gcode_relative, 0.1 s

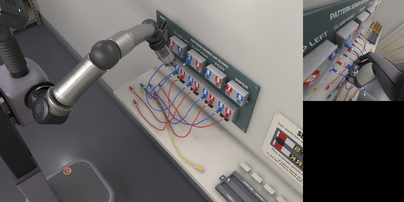R 594 -154 265, 33 32 -89, -2 -94 -34, 1, tips 16 29 91, 16 47 92, 6 38 52, -9 36 46. Base. Camera -62 -953 1269, 36 52 -77, 80 -60 -4

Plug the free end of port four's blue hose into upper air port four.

G91 G1 X7.1 Y0.8 Z-0.4 A0.0 B0.3 C1.1 S0.0
